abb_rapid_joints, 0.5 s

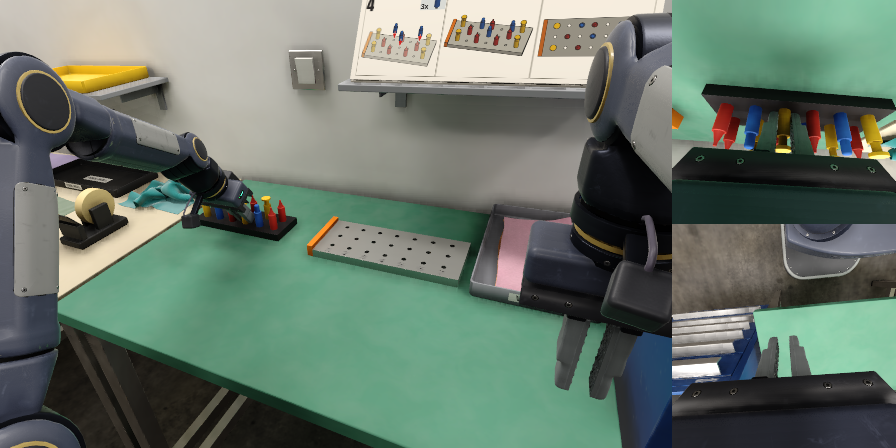R joints 14 -15 21 108 -14 88 7, 285 -253 172, 0 0 -100, 0 100 0, 13. L joints -7 31 -29 86 14 28 -30, 623 354 34, 57 0 -82, 0 100 0, 15. Torso joints 390. Base. Camera 4 -190 451, 77 40 -49, 43 -90 -7
T_ROB_R: MoveAbsJ [14.2,-15.3,21.4,108.3,-14.3,88.2,7.3], vmax, fine, tool0;
T_ROB_R: g_MoveTo 13.2;
T_ROB_L: MoveAbsJ [-6.6,30.8,-28.6,85.5,13.6,28.0,-29.9], vmax, fine, tool0;
T_ROB_L: g_MoveTo 14.5;
Set_torso [390.1];
Set_base [0.0,0.0,0.0];

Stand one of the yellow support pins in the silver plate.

T_ROB_L: MoveAbsJ [-7.1,30.2,-29.1,85.4,13.2,28.6,-29.4], vmax, fine, tool0;
T_ROB_L: g_MoveTo 0.2;
Set_base [0.0,-0.2,0.0];
